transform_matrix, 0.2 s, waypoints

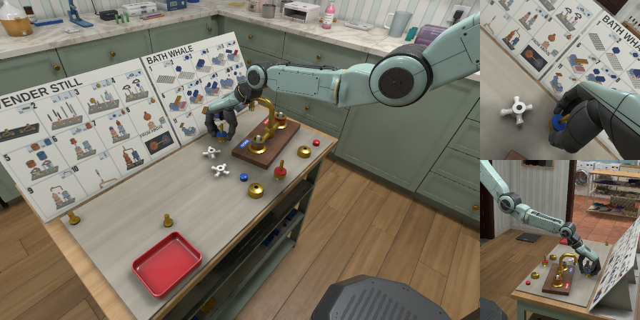R 799 61 36, 0 0 -100, 98 19 0, 35, tips 19 28 148, 32 82 150, 9 82 150, -13 52 68. Base. Camera 264 590 561, 49 -58 -65, -74 -67 4
matrix: -0.194 0.981 -0.003 0.799 0.981 0.194 -0.002 0.061 -0.002 -0.004 -1.000 0.036; gripper: 0.035; thumb: 0.019 0.028 0.148; index: 0.032 0.082 0.150; middle: 0.009 0.082 0.150; ring: -0.013 0.052 0.068
base: 0.000 0.000 0.000

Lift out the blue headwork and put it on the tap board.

matrix: -0.194 0.981 -0.004 0.799 0.981 0.194 -0.002 0.061 -0.002 -0.004 -1.000 0.045; gripper: 0.051; thumb: 0.019 0.020 0.148; index: 0.031 0.091 0.150; middle: 0.009 0.091 0.150; ring: -0.013 0.049 0.076
